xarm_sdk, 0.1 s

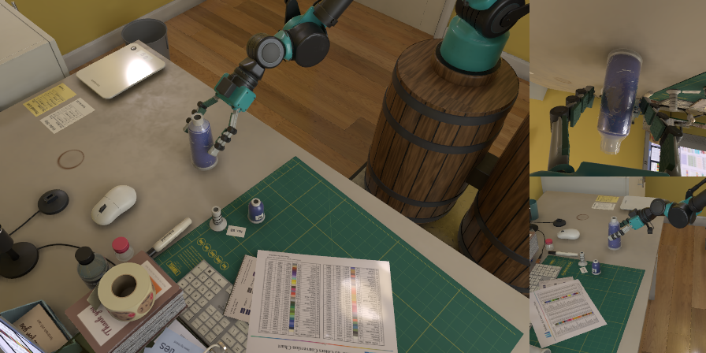R 501 771 78, 7 80 -59, -100 8 0, 86. Camera -102 1187 834, 43 -45 -78, -73 -69 0
arm.set_servo_cartesian([500.5, 770.7, 77.6, 179.8, 53.7, -94.9])
arm.set_gripper_position(631)

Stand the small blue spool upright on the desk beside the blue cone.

arm.set_servo_cartesian([500.3, 766.7, 78.6, 179.8, 53.7, -95.0])
